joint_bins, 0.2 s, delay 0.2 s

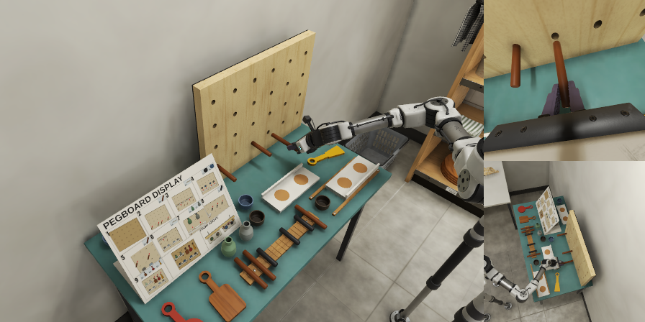R joints 72 86 -108 104 37 -50 -108, 837 -214 843, 68 -20 -71, -28 -96 0, 17. Torso joints 664. Base. Camera 503 830 1801, 34 -63 -70, -87 -49 1

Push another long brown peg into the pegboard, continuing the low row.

128 128 128 126 130 131 126 0 128 128 128 128
